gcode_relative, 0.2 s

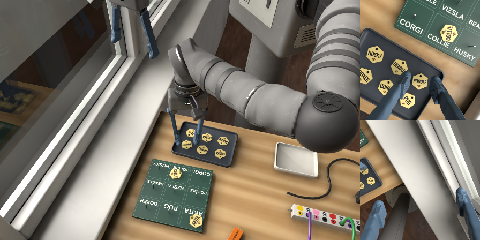R 491 0 1087, 0 0 -100, 54 -84 0, 124. L 421 216 886, 5 15 -99, 95 -32 0, 34. Camera 642 687 1532, -26 -62 -74, -92 39 0

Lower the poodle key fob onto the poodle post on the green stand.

T2 G91 G1 X0.9 Y-0.4 Z-4.6
